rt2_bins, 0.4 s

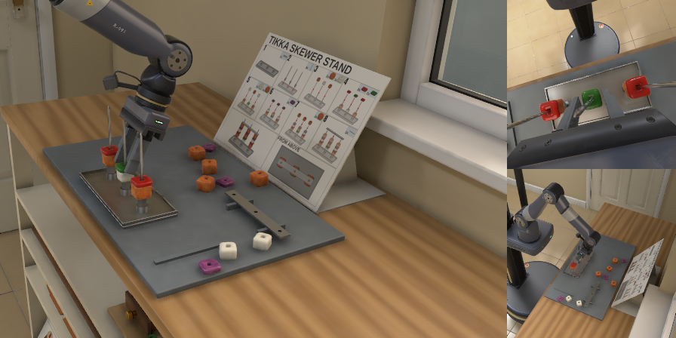R 463 -40 86, -42 1 -91, 0 100 1, 43. Base. Camera 56 -1072 585, 51 75 -42, 84 -54 6

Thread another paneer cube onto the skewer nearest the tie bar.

0 143 126 132 129 127 129 156 128 128 128
